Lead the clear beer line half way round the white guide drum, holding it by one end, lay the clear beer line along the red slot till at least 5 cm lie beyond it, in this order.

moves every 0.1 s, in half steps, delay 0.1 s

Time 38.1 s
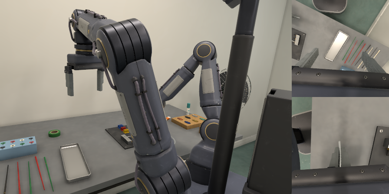C515 R507625463484597481426501567004e566508470 L447547414500600500440500420110e486505348

R580474554483434508500
R587476561486428503500
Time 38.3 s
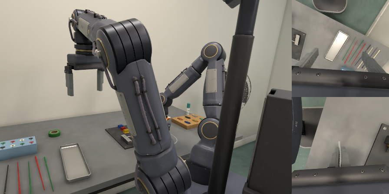C515 R518621470485594469410500543004e577508471 L447547413500600500440500420110e486505348

R596478569492424502500
R603482573500424500500
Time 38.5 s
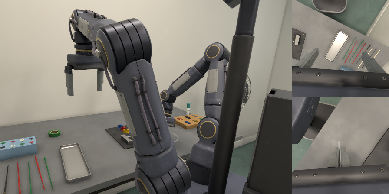C515 R528619477493592461401499516004e579509472 L447547414500600500440500420110e486505348

R602486578513426499500
R604488586524426504500
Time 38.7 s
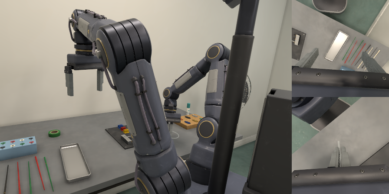C515 R536617483500592461400498495004e580509472 L447547414500600500440500420110e486505348

R605490592534428510500
R600490593539434518500
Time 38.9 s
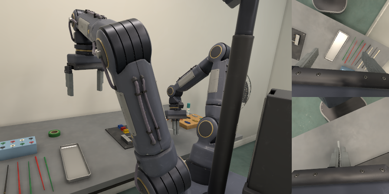C515 R550616495509596473408498461004e586507466 L447547414500600500440500420110e486505348

R592492593538436522500
R581492588533440523500
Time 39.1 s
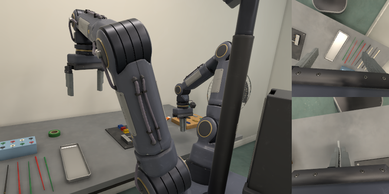C515 R561615505505599489420498440004e590506460 L447547414500600500440500420110e486505348

R568494579525446523500
R560494572521450523500
